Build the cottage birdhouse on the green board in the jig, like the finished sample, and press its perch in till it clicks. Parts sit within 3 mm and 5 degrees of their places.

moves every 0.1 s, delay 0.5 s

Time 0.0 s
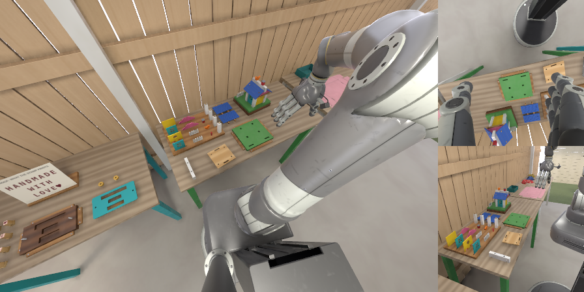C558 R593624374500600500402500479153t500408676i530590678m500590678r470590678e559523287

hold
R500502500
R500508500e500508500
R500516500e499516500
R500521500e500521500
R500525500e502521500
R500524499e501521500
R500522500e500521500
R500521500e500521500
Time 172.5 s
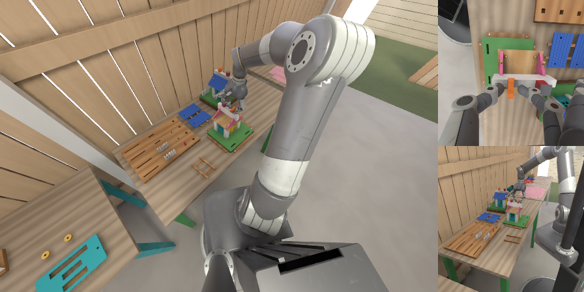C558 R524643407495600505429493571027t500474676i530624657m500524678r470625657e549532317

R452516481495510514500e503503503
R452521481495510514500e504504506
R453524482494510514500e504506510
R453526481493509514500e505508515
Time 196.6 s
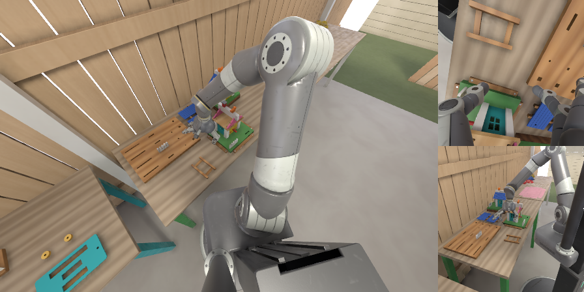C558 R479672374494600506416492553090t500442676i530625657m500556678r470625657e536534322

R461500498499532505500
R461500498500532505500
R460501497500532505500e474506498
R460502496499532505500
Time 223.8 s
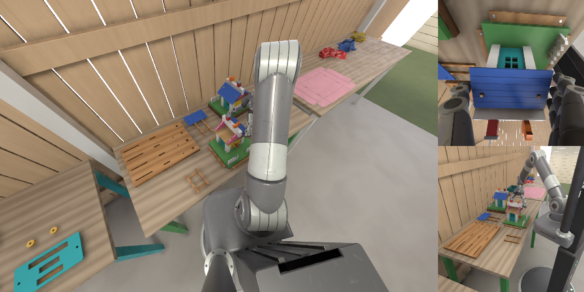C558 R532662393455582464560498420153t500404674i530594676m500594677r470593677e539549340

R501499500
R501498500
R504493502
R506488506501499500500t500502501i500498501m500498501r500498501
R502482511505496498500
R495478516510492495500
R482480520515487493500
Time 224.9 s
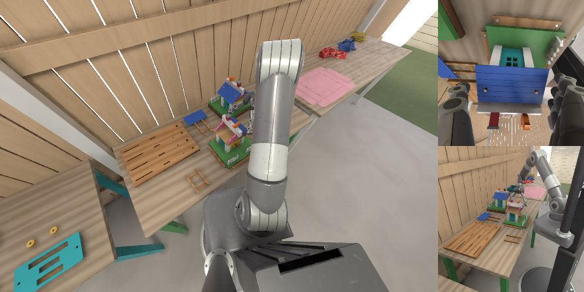C558 R533656396458585467563501422153t500404674i530594676m500594676r470594676e537545337

R456500524512475496500
R455504524510475497500
R454506524508475497500
R453509524506475498500
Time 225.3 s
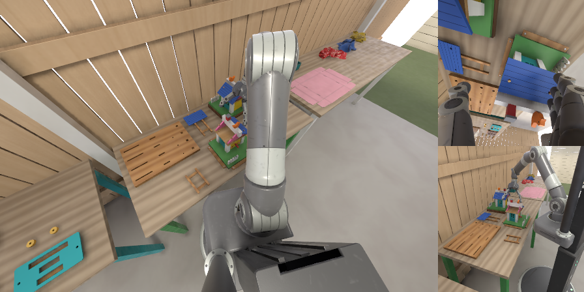C558 R521650407477595481583509445153t500404674i530594677m500594676r470594676e528541332

R454512524505475499500
R455516524505475499500
R455520523505475499500
R457525522505476498500
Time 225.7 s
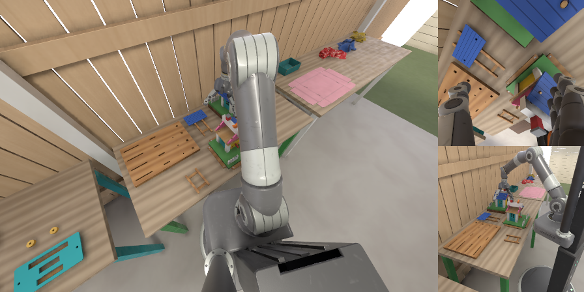C558 R501651418488599490598510482153t500404674i530594677m500594676r470594676e518546335

R459531520505478497500
R463539518505480496500
R469545515504483496500
R480545510503490498500
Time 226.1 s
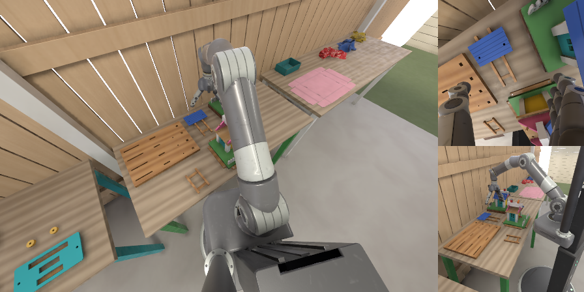C558 R481657428494600494597507521153t500404674i530594677m500594676r470594676e509558343

R491540505502495499500
R498526502
R500514500
R501507500
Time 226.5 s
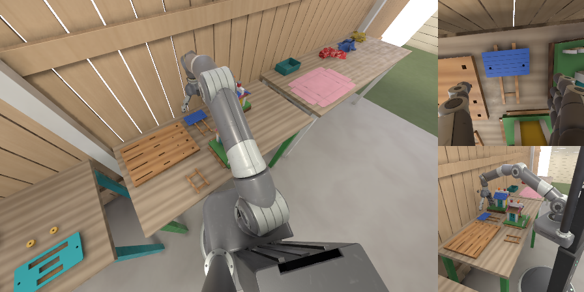C558 R464671437501600499585500552153t500404674i530594677m500594676r470594676e499577351

R501505500
hold
hold
hold
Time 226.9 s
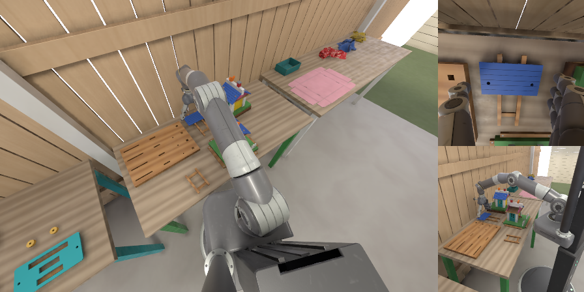C558 R460686439503600501581497559153t500404674i530594677m500594676r470594676e496585353

R501504500
R501510500
R500516500
R500517501501500500500t500503502i500494502m500496502r500495502
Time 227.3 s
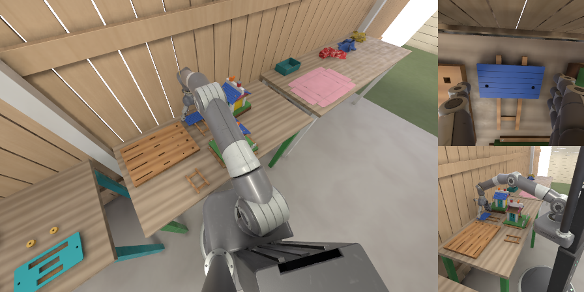C558 R460687439503600501581497559153t500404674i530594677m500594676r470594676e496586353

R500514500t500504502m500495502
R500509500t500505501i500495501r500495501
R500504500i500495500m500494500r500494500
Rt500501500i500496500m500495500
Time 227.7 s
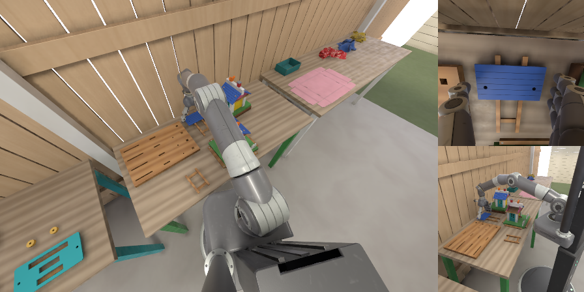C558 R460691439503600501581497558153t500404674i530594677m500594676r470594676e496588354

Rt500496499i500501500m500495500r500501500
Rt500505502i500500501m500501501r500500501
Rt500510504i500497502m500501501r500497502
Rt500511504i500496501m500500501
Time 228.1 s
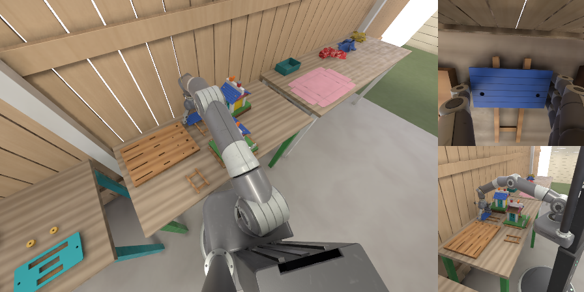C558 R460696439503600502581497558153t500409676i530587678m500588678r470587678e496590354

Rt500507503m500497501
Rt500506502m500496501r500496501
Ri500496501
Rm500497501
